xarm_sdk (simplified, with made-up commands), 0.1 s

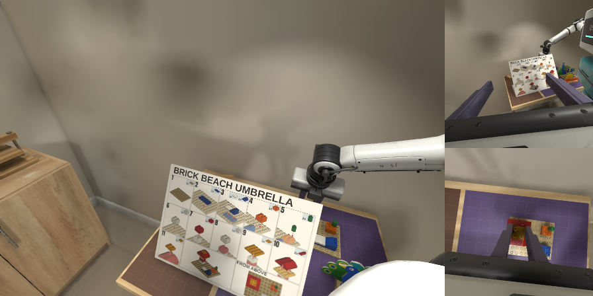R 337 -562 107, 17 -31 -93, -89 -46 0, 31. L 378 271 377, 27 -95 -16, -96 -28 4, 128. Base. Head -37 32. Camera 141 -54 619, 68 -51 -53, -60 -80 0
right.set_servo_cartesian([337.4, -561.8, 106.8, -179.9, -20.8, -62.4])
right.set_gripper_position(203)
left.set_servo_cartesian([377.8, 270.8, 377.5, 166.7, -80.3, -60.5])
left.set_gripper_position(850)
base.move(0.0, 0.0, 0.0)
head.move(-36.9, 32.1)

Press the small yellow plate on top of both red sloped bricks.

right.set_servo_cartesian([336.6, -562.4, 105.8, -179.8, -20.9, -62.4])
right.set_gripper_position(396)
left.set_servo_cartesian([377.9, 270.6, 377.6, 166.9, -80.3, -60.6])
base.move(-0.1, 0.0, 0.0)
